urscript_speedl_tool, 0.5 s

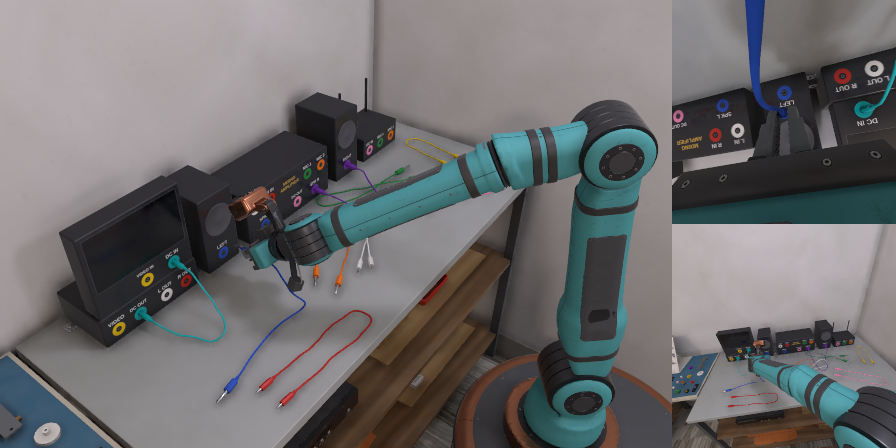R -199 859 1048, -62 57 55, -66 0 -75, 12. Camera 955, -1 60 80, 100 2 0

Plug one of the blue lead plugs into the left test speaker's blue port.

speedl(in_tool([0.001, -0.004, 0.040, -0.01, 0.00, -0.01]), a=5)
rq_move(255)
